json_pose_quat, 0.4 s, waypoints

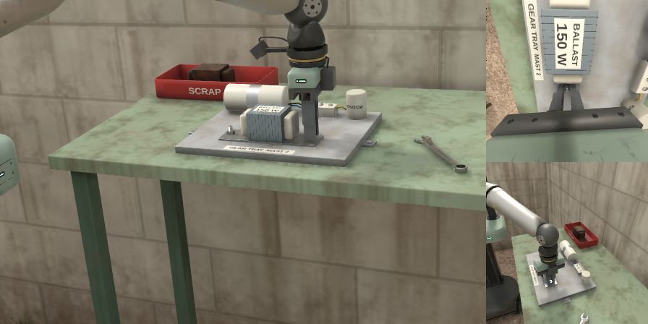R 628 377 915, 0 0 -100, -11 99 0, 12. Camera 1071 -877 1388, -39 84 -37, 92 39 -8
{"arm": {"position": [0.628, 0.377, 0.915], "rotation": [0.001, -0.058, 0.998, 0.000], "gripper": 0.012}}

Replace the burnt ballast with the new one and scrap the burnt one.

{"arm": {"rotation": [0.002, 0.408, 0.913, 0.000], "gripper": 0.000}}
